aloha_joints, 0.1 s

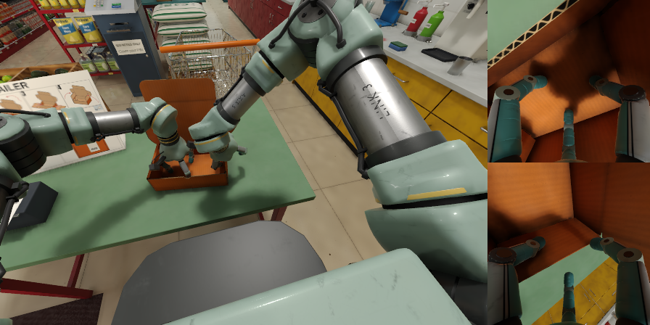R joints 114 4 -134 110 -131 74 -41, 534 -72 78, 50 -21 -84, 53 -69 50, 77, tips 0 -49 147, 39 23 147, -39 23 147. L joints 91 20 -109 83 -111 85 118, 548 97 18, 0 -1 -100, 16 99 -1, 74, tips 0 45 147, 39 -24 147, -39 -23 147. Torso joints 318. Base. Camera 98 -18 548, 62 -16 -77, -25 -97 0
[1.591, 0.356, -1.898, 1.443, -1.937, 1.480, 2.059, 0.52, 0.000, 0.045, 0.147, 0.039, -0.024, 0.147, -0.039, -0.023, 0.147, 1.990, 0.071, -2.345, 1.919, -2.289, 1.297, -0.718, 0.55, 0.000, -0.049, 0.147, 0.039, 0.023, 0.147, -0.039, 0.023, 0.147, 0.318, 0.000, 0.000, 0.000]

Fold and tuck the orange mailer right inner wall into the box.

[1.573, 0.354, -1.906, 1.435, -1.948, 1.468, 2.063, 0.53, 0.000, 0.047, 0.147, 0.040, -0.021, 0.148, -0.041, -0.021, 0.147, 1.982, 0.074, -2.357, 1.917, -2.291, 1.283, -0.744, 0.57, 0.000, -0.047, 0.147, 0.042, 0.024, 0.147, -0.042, 0.024, 0.147, 0.318, 0.000, 0.000, 0.000]
